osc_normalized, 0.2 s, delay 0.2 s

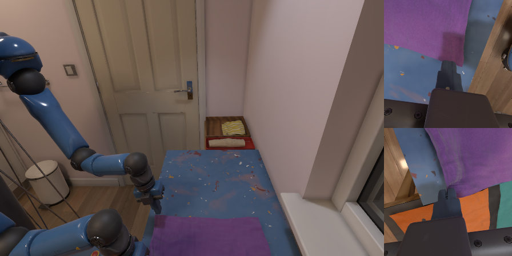R 581 -229 877, 21 0 -98, 98 0 21, 2. L 581 -4 875, 20 0 -98, -98 -1 -20, 0. Base. Camera 769 -507 1504, -7 87 -48, 100 6 -5

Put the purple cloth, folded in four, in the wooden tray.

[0.000, 0.000, 0.000, 0.000, 0.000, 0.000, 0.94, -0.019, -0.011, -0.042, 0.000, 0.064, 0.000, 0.39, 0.000, 0.000, 0.000]
